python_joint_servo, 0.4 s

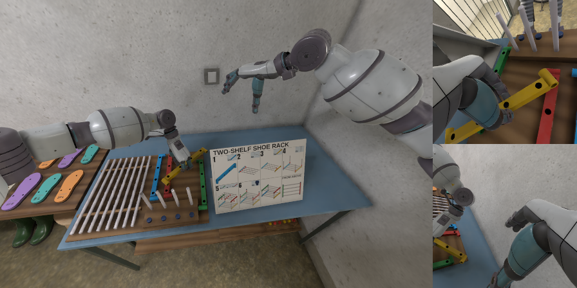R joints 82 57 -47 115 80 -61 6, 692 -165 422, 20 20 -96, 67 69 28, 119, tips 21 -14 152, 30 130 154, 6 130 155. L joints 98 36 -99 85 -67 75 87, 665 113 86, 9 10 -99, 71 69 14, 17, tips 22 -39 153, 30 -76 154, 6 -77 155. Torso joints 514. Base. Head -7 43. Camera 173 -10 690, 72 -9 -69, -12 -99 0
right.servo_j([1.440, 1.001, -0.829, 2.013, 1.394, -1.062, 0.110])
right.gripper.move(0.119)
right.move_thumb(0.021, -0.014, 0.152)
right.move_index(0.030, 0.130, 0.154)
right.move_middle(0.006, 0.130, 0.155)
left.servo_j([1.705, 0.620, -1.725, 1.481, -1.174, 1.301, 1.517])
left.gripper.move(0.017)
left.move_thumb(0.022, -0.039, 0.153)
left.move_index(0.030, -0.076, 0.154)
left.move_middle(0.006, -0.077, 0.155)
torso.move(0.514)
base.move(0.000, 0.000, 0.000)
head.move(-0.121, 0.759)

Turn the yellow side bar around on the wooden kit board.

left.servo_j([1.694, 0.695, -1.726, 1.563, -1.210, 1.135, 1.797])
left.gripper.move(0.002)
left.move_thumb(0.022, -0.052, 0.149)
left.move_index(0.029, -0.068, 0.152)
left.move_middle(0.006, -0.071, 0.153)
